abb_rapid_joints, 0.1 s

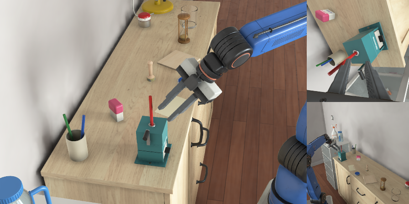R joints -63 -14 106 -26 57 -9, 604 357 181, 57 29 -77, -82 25 -51, 33. Camera 70 1248 954, 45 -68 -58, -85 -52 -4
MoveAbsJ [-62.9,-14.2,106.2,-26.4,57.4,-8.9], vmax, fine, tool0;
g_MoveTo 33.0;

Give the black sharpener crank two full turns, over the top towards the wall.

MoveAbsJ [-67.2,-11.7,105.6,-34.9,59.6,-8.1], vmax, fine, tool0;
g_MoveTo 36.0;
